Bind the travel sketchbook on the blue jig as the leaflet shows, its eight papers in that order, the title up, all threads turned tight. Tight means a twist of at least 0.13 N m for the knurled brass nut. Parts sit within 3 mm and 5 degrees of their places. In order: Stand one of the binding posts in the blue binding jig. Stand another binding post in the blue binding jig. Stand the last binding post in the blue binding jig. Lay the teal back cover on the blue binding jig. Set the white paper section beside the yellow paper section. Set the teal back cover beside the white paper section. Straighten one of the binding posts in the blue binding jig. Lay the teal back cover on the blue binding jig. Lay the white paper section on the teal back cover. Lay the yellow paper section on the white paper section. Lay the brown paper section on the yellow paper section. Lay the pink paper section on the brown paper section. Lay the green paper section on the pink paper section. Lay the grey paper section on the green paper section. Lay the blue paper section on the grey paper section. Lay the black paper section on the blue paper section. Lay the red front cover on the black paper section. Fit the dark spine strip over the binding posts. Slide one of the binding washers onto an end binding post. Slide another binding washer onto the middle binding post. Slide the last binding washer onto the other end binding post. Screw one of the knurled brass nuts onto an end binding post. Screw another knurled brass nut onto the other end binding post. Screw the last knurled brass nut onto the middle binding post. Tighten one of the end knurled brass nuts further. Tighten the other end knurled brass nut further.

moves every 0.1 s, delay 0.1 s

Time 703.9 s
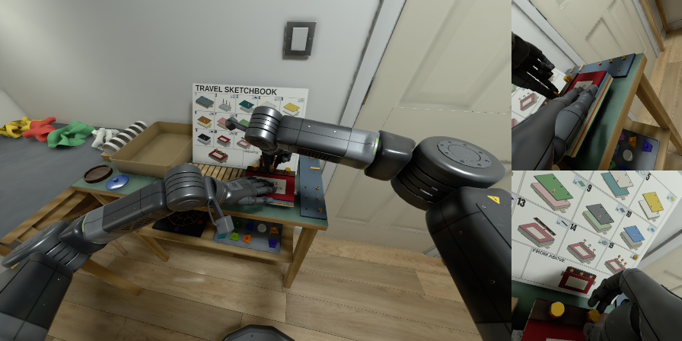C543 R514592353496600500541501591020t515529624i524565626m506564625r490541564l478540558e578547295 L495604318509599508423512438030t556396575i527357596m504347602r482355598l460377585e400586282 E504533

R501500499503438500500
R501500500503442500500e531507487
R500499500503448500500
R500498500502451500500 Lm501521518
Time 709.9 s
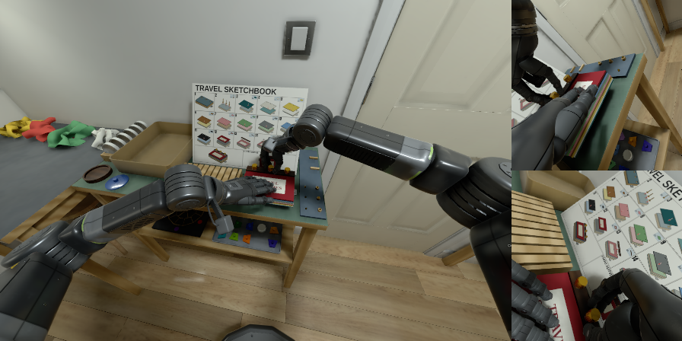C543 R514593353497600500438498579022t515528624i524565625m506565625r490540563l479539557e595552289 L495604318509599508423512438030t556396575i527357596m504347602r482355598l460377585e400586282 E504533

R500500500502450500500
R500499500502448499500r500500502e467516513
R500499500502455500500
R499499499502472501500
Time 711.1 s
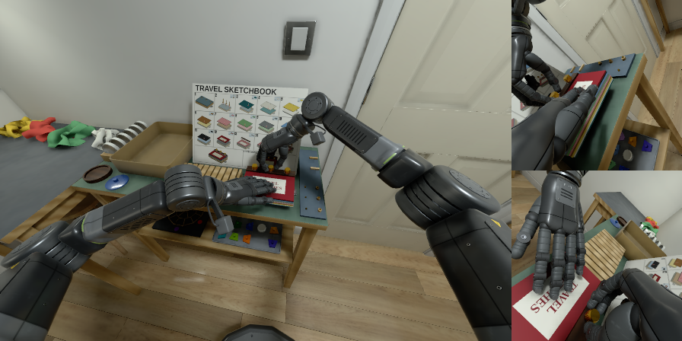C543 R514592353495600501400495501015t515531624i524561625m506561625r490540566l478539559e583560294 L495604318509599508423512438030t556396575i527357596m504347602r482355598l460377585e400586282 E504533

Rt500501499i499499499m500499499
Rt501507498i499497499m500498498r500501499l501501499
Rt501513496i499496498m500496497r500500497l501500497
R501499499500502500500t501514496i499495498m500495498
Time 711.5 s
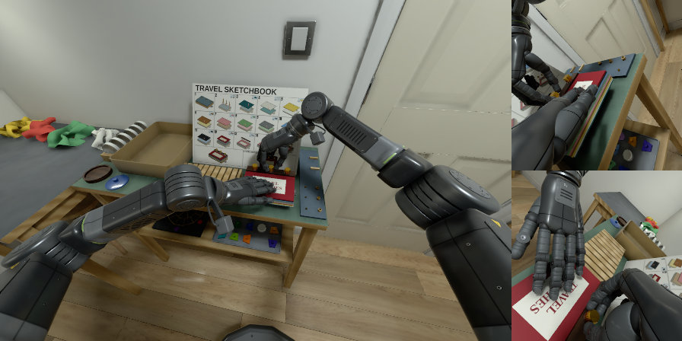C543 R514592353495600501400495501014t515531624i524559625m506560625r490540566l479539559e583560294 L495604318509599508423512438030t556396575i527357596m504347602r482355598l460377585e400586282 E504533

R501499500499518500500t501512497i499494498r500500497l501500497
R501499500498537500500r500500497l501500497
R501499500498549500500m500494498r500500497
R501499499498551501500r500500497l500500498
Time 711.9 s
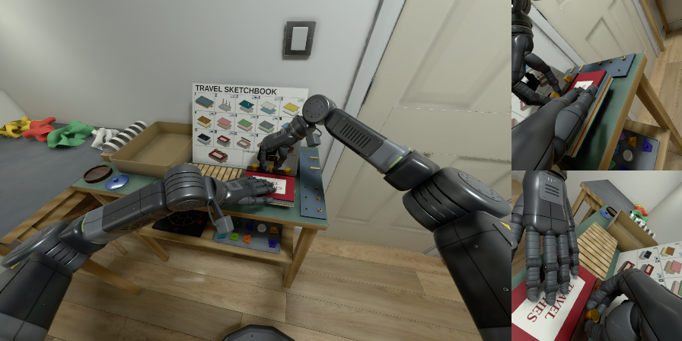C543 R514593353496600500403496522011t514533624i524560625m506560625r490540562l479539555e588560292 L495604318509599508423512438030t556396575i527357596m504347602r482355598l460377585e400586282 E504533

R500499500498551501500
R500499500498552501500r500501497l500501498e504491499
R500499500498552501500
R500499500498555501500
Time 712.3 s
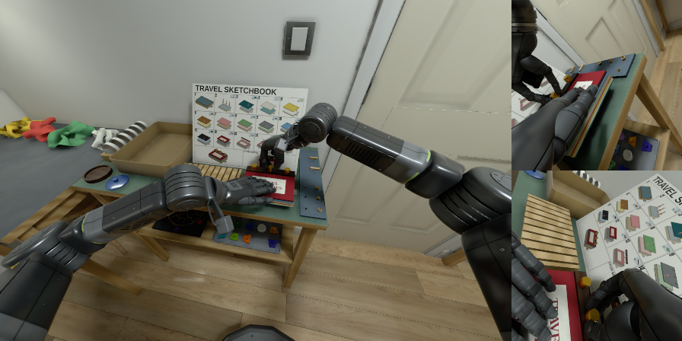C543 R514593353496600501437497578011t514533624i524560625m507560625r491540559l479539553e595556289 L495604318509599508423512438030t556396575i527357596m504347602r482355598l460377585e400586282 E504533

R501499500497559501500t502511497r499501499l500501499
R501499500497563501500e460490516
R501499500497564500500t502510497m499495498
R501499500498564500500t501505499i499497499m500498499
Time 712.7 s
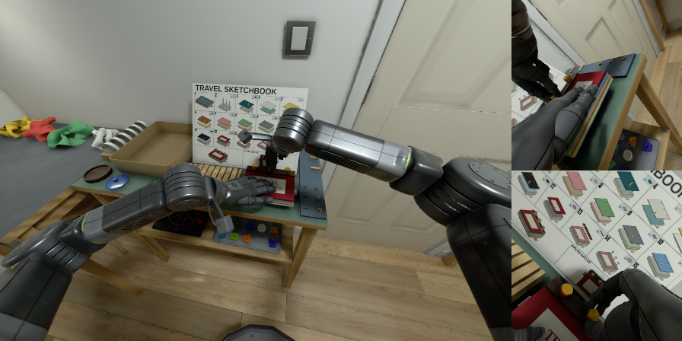C543 R514592353495600500506500600011t515533624i524559625m507559625r490541557l479541552e586554293 L495604318509599508423512438030t556396575i527357596m504347602r482355598l460377585e400586282 E504533

R501500500497562500500t499500500i500501500m500501500r501499500l500499500e444485511 Lm501520517
R501499500499530500500t500499500m500502500e473475504
R501499500501486499500i500503500m500503500
R502500499502451500500t501499499i500503500m500503500
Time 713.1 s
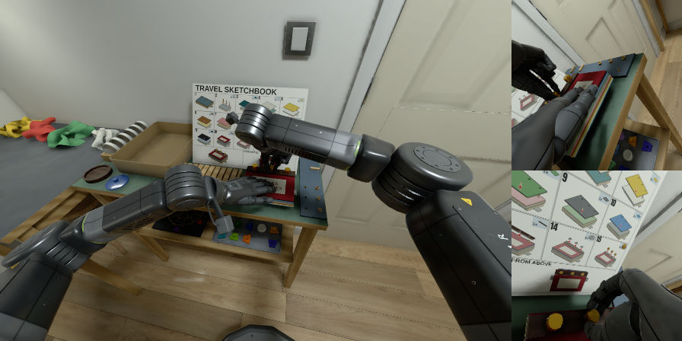C543 R514593353496600501571503571015t514531625i524560625m506561625r491540557l478540552e568549297 L495605319509599508423512438030t556396575i527357596m505347602r482355598l460377585e400586282 E504533

R502500498502439500500t501498499i500503500 Lm500521518
R501499499503437500500i500502500m500502500 L499509498
R500499499503437500500t500499500i500502500r500500501l501500501
R500499499503440500500m500501500r500499502e536510485
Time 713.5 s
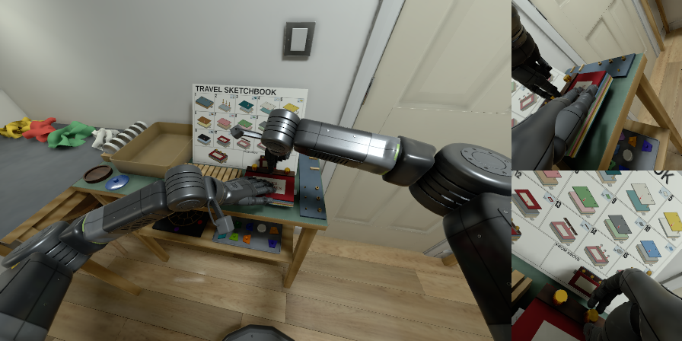C543 R514593353496600500510500600020t515529624i524563625m506563625r491540557l478540552e585549293 L495605319509599508423512438030t556396575i527357596m504347602r482355598l460377585e400586282 E504533

R501498499503443500500m500501500r499501505l500499505
R501498499503448501500r499500504l500499504
R501499500503449501500r499500503
R500499500502451501500t500499500r500500505l500500504
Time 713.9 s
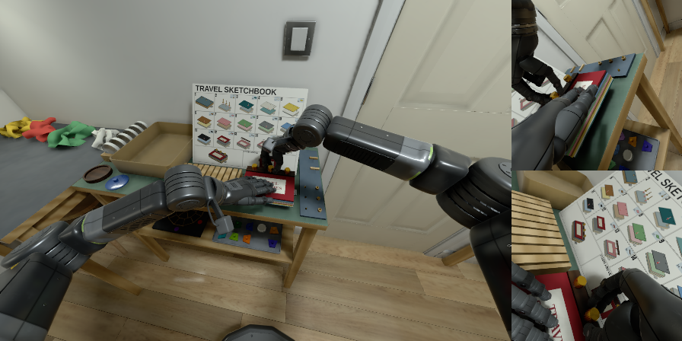C543 R514593353497600500440498580021t515529624i524565625m506565625r490540561l479539556e595553289 L495605319509599508423512438030t556396575i527357596m505347602r482355598l460377585e400586282 E504533

R500499500502450500500t500504500i500495500m500495500
R500499500503448500500
R500499499502460500500i500495500m500495500e471513511
R500500499501496500500t500503501i499499500m500500499
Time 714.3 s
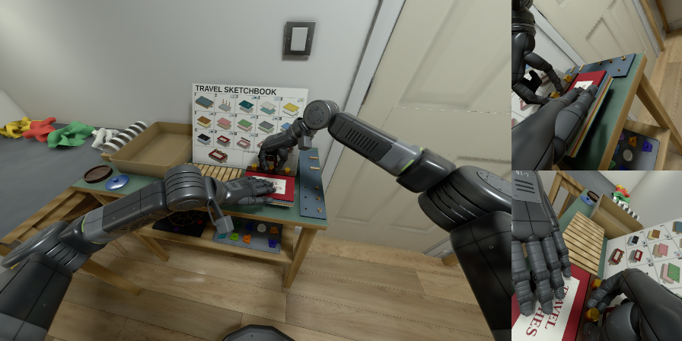C543 R514593353496600500404496527016t515531624i524562626m506562625r490540566l478539559e590558291 L495605319509599508423512438030t556396575i527357596m505347602r482355598l460377585e400586282 E504533

R501500499499531500500t500498501i499498500m500499500
R502499499499548501500t501504499i499497499m500498499r500500499
R501498499498550501500t501508497i499494498m500495499r500500497l501500498e522487491 Lm499520518
R500499500498550501500t501512496i499493497m500493497e513479495
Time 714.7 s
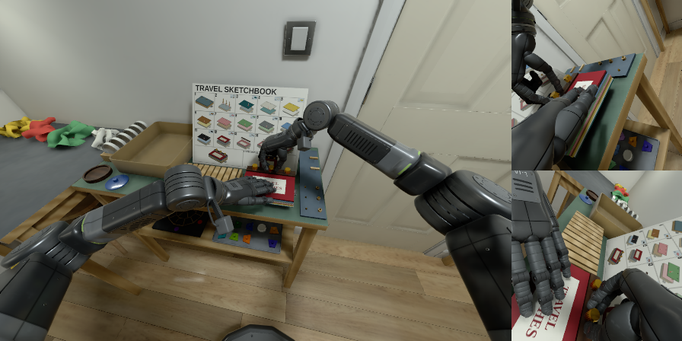C543 R514593353496600501410496544015t515532625i524561626m506561626r490540566l478539560e592560290 L495604318509599508423512438030t556396575i527357596m505347602r482355598l460377585e400586282 E504533

R500499500498550501500t501510497i499493498m499492497r500500497l501501497
R500499499498550501500t501510497i499493498r500500497l501500497
R500499499498554500500r500500497
R500499500498559500500r500500497l500500498e468487514
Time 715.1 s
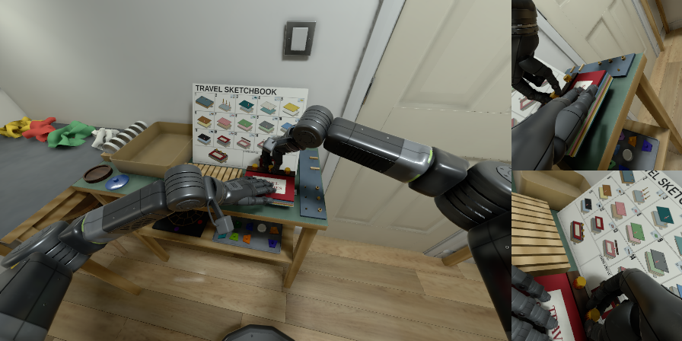C543 R514593353496600500455498589011t515534624i524560625m506560625r490540562l479539556e594553289 L495605318509599508423512438030t556396575i527357596m504346602r482355598l460377585e400586282 E504533

R500499500498562500500r500500497l500500498
R501499500498563501500t501508497i499495498m500495498
R501499500497564501500t500503499i500498499m500498499r500500501l501500500e444495514
R501499499497559501500t500501500i500501500m500501500l500500501e446488510
